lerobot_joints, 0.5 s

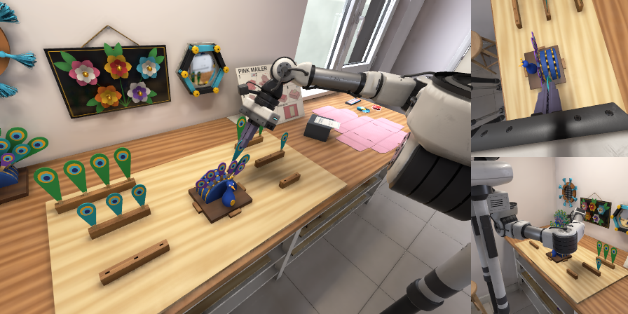R joints 76 89 -88 121 -69 71 -48, 641 -1 180, 1 49 -87, 100 -1 0, 1. Torso joints 627. Base. Camera 235 367 527, 61 -52 -59, -60 -80 8
{"j1.pos": 76.0, "j2.pos": 89.4, "j3.pos": -88.4, "j4.pos": 121.3, "j5.pos": -68.7, "j6.pos": 70.9, "j7.pos": -47.5, "grip.pos": 1, "t1.pos": 626.7, "forward.pos": 0.0, "left.pos": 0.0, "turn_left.pos": 0.0}

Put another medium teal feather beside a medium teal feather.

{"j1.pos": 75.7, "j2.pos": 88.8, "j3.pos": -89.3, "j4.pos": 121.9, "j5.pos": -69.7, "j6.pos": 69.8, "j7.pos": -47.0, "grip.pos": 0, "t1.pos": 626.7, "forward.pos": -0.2, "left.pos": -0.1, "turn_left.pos": 0.0}
